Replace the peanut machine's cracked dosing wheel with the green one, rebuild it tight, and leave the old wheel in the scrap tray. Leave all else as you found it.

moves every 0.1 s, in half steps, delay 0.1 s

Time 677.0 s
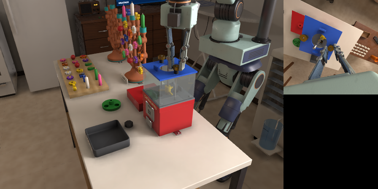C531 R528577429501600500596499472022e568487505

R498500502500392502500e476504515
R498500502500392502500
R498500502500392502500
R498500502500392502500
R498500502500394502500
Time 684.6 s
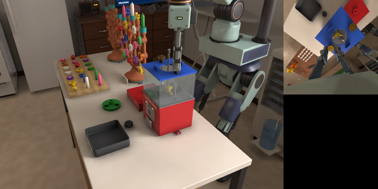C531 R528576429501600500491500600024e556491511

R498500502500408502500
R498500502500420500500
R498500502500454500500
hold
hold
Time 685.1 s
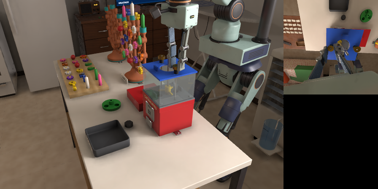C531 R528576429500600500431500573024e553493513

R498500502500504500511
R498500502500514500500
R498500502500536500500
R502500500500560500500
R502500498500582500500
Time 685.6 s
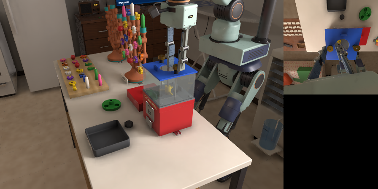C531 R527576430500600500447500585035e555492512

R502500500500596498500
R502500500500604498500
R500500500500608500500
R500500500500608500500
R500500500500604500500
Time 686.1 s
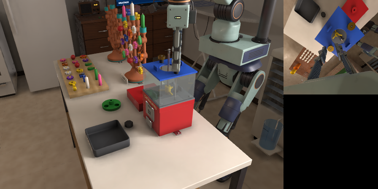C531 R528576429500600500537500593035e561489510

R500500500500604500500
R502500500500606498500
R500500500500608498500
R500498500500604500500
R500498498500606500500
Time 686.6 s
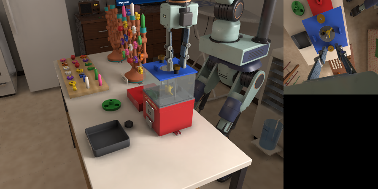C531 R528576430500600500598500518035e566487507

R500500500500606498500
R500502500500608498500
R500500500500608500500
R502500500500604500500e511498493
R500500500500604498500
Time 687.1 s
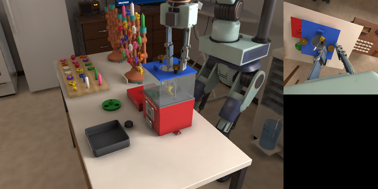C531 R528576429500600500568500427035e571487504

R500500500500608498500
R500500500500608500500
R500500500500606500500
R500500500500604500500
R500500500500604498500
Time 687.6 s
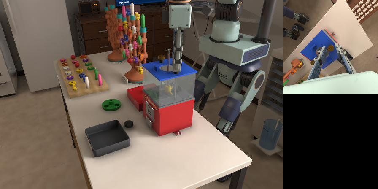C531 R528576430500600500475500403035e575487501

R500500500500606498500
R500500500500606500500
R502500500500606500500
R502500500500594500500
R500500500500580500477
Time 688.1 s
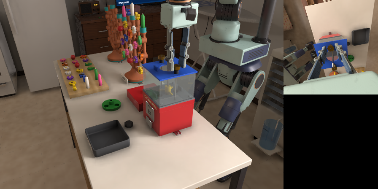C531 R528576430500600500405500468035e580487498

R500500500500552500500
R498500500500528500500
R500500500500506500500
R500500500500488500500
R500500500500464500500
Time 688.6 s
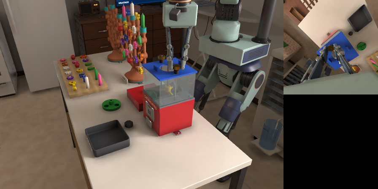C531 R528576430500600500400500500024e581487498

R500500500500440500500
R498500500500418500500
R498500500500400500500
R500500500500394502500
R500500500500392502500
